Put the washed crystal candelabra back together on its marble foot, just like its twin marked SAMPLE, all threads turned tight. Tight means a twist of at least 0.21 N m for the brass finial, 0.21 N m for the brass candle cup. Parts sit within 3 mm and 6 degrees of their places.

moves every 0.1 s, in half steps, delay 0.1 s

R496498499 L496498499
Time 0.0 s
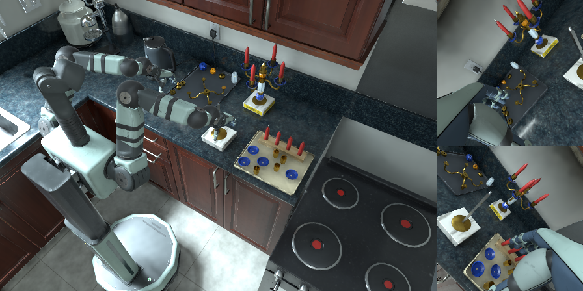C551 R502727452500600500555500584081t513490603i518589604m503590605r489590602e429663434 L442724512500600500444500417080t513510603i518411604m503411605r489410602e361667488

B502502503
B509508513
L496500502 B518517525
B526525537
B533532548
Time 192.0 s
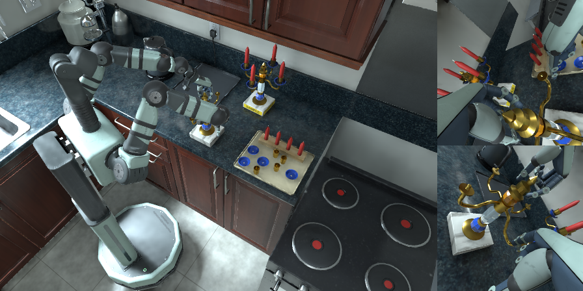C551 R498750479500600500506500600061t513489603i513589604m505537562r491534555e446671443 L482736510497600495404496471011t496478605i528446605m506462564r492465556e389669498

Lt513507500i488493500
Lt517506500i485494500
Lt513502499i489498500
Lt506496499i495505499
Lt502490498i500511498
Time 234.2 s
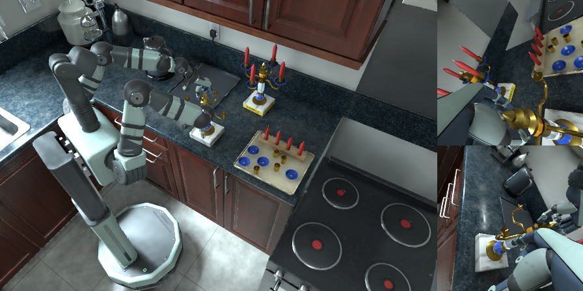C551 R478744471500600500480500598061t513489603i513589604m505537562r491534555e434662434 L482736510498600494404496471022t512484604i512436606m505463563r492467555e389670498

R498498499500500500500
hold
R498500499 Lm500501500
R497504501
R497512501
R498520503
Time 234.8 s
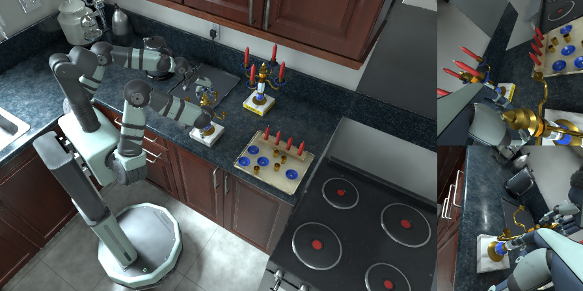C551 R478745471500600500480500598061t513489603i513589604m505537562r491534555e434662434 L482736510498600494404496471022t512484604i512436606m505464563r492467555e389670498

R497524505 Lm501500500
R495522504 Lm500499500
R495516504
R493508503
R493502503
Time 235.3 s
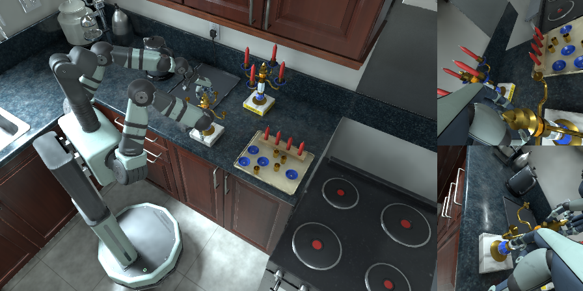C551 R477750473500600500480500598061t513489603i513589604m505537562r491534555e436664437 L482736510498600494404496471022t512484604i512436606m505463562r492467555e389670498

Lm500501500
hold
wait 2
R496498499
R493498500
hold
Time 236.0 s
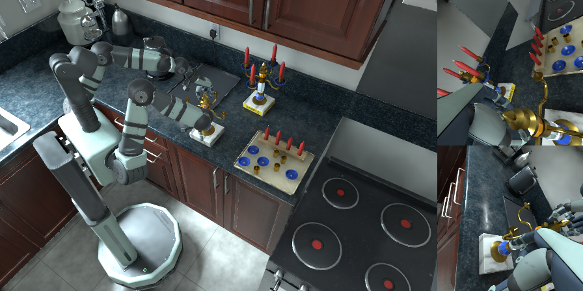C551 R477750473500600500480500598061t513489603i513589604m505537562r491534555e436664437 L482736510498600494404496471022t512484604i512436606m505464562r492467555e389670498

R494498501
R493500503
R492500502
R493498500
R494498501 Lm500500501
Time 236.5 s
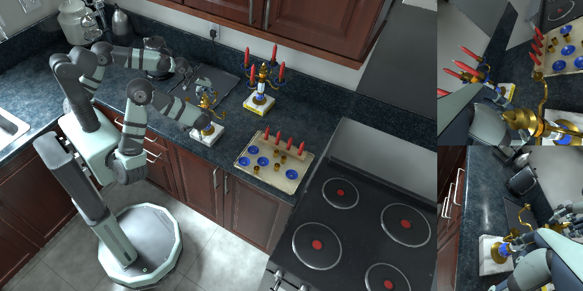C551 R476750474500600500480500598061t513489603i513589604m505537562r491534555e435664438 L482736510498600494404496471022t512484604i512436606m505464562r492467555e389670498

R494498501
hold
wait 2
R496498499
R494498501
hold
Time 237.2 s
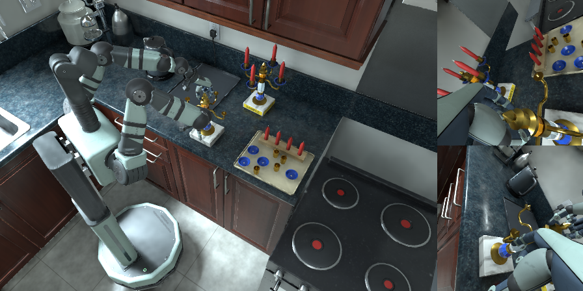C551 R475750474500600500480500598061t513489603i513588604m505537562r491534555e434664438 L482736510498600494404496471022t512484604i512436606m505464563r492467555e389670498

R494498501
R493498500
R494500501i500502499
R494500501
hold
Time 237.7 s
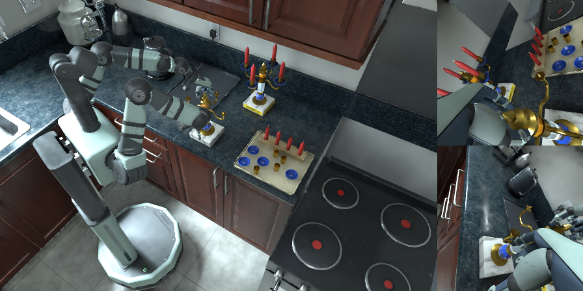C551 R474750475500600500480500598061t513489603i513588604m505537562r491534555e434664438 L482736510498600494404496471022t512484604i512436606m505463563r492467555e389670498

Lm499500500
R498498499
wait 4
Ri501500499 Lm501501500
Ri501499500
Ri501499500
Ri500497501
Ri500496501
Ri500499501
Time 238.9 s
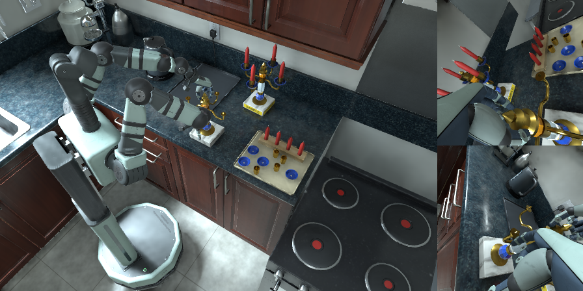C551 R474750475500600500480500598059t513489603i513586604m505537562r491534555e434664438 L482736510498600494404496471022t512484604i512436606m505464562r492467555e389670498

Ri500503500
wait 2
Lm500499500
R498496499
R503494495
R507486493
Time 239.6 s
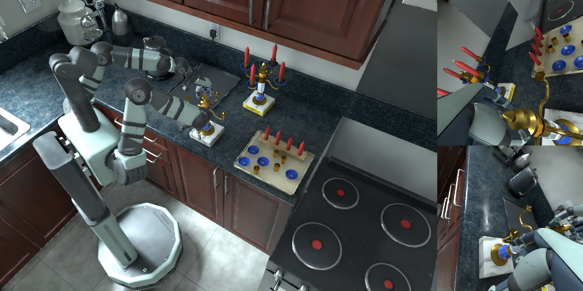C551 R475750475500600500480500598061t513489603i513588604m505537562r491534555e434664438 L482736510497600494404496471022t512484604i512436606m505463562r492467555e389670498

R507470493 Lm500501500
R517460497500504500500
R545472501500516500500
R572488504500526500500
R582500504500530500500
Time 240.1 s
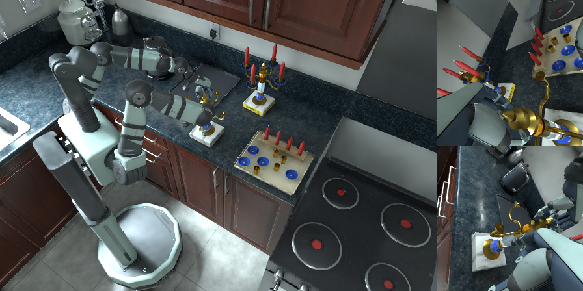C551 R482744474500600500487500599061t513489603i513588604m505537562r491534555e435663435 L482736510498600494404496471022t512484604i512436606m505463562r492467555e389670498

R574502504501528498500 L498500499
R551500503501520498500
R528498502500512500500
R509498501 Lm500500501
hold
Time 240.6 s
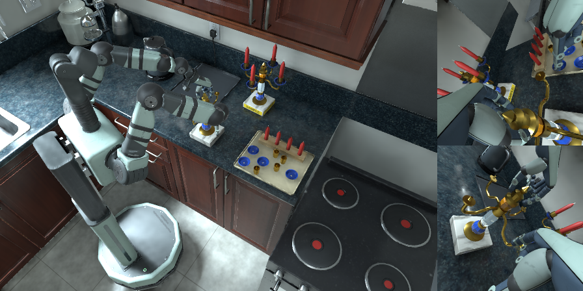C551 R497744475499600500506500600061t513489603i513588604m505537562r491534555e444665434 L482736510498600494404496471022t512484604i512436606m505464562r492467555e389670498

hold
Lm499500501
hold
R497500501
R499504502
R499510504
R501520510
R500524514
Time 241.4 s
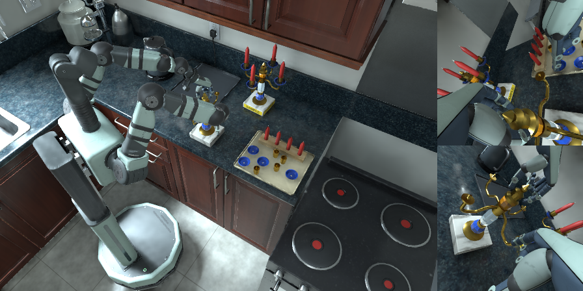C551 R498745476500600500506500600061t513489603i513588604m505537562r491534555e445666435 L482736510498600494404496471022t512484604i513436606m504464562r492467555e389670498

R502522516 Lm501499501
R501518513
R502508508
hold
R499498502 Lm500500501
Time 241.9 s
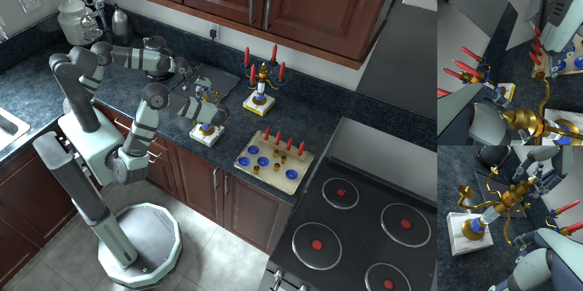C551 R499750480500600500506500600061t513489603i513588604m505537562r491534555e447669438 L482736510498600494404496471022t512484604i512436606m505463562r492467555e389670498

hold
hold
hold
L497492498
L497484498
L497470501
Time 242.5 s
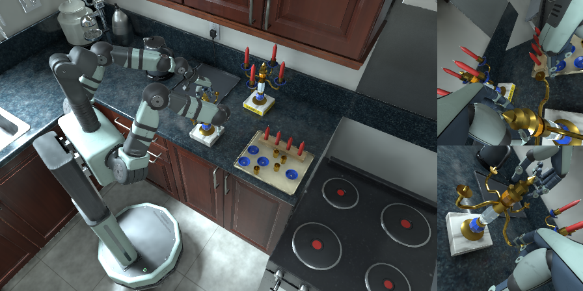C551 R499750480500600500506500600061t513489603i513588604m505537562r491534555e447669438 L482736510497600494404496471022t512484604i512436606m505463563r492467555e389669498

R497498498 L497460501m500500499
L494456501
L496458499
L497470501
L497482501
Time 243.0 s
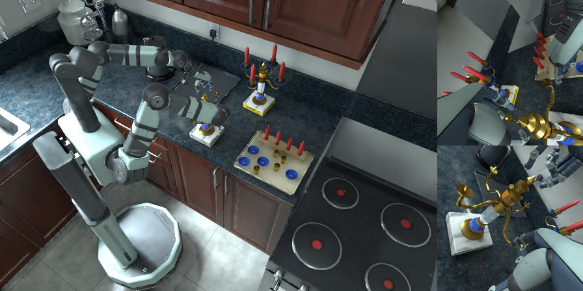C551 R499750480500600500506500600061t513489603i513588604m505537562r491534555e447669438 L482727509498600495404496471022t512484604i512436606m505463562r492467555e387668497

L497490501
hold
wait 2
Lt500501500i500499500m500500501
Lt500506501i501493501m499499508
Lt500514501i503486501m498489528
